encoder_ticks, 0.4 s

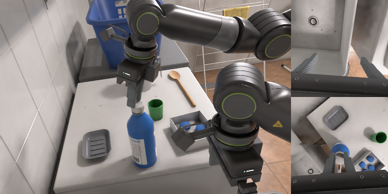R joints 73 14 38 7 -99 35, 762 -255 215, 21 -12 -97, -52 -85 0, 21. L joints 61 -17 57 -2 -115 26, 614 -32 139, 0 0 -100, 0 -100 0, 110. Torso joints 754. Camera 765 233 537, -5 -83 -55, -99 13 -10
2881,2208,2481,2126,921,2448,21,2745,1857,2692,2027,741,2347,110,754

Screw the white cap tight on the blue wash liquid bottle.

2779,2218,2788,2140,791,2474,61,2739,1853,2707,2021,733,2346,110,754
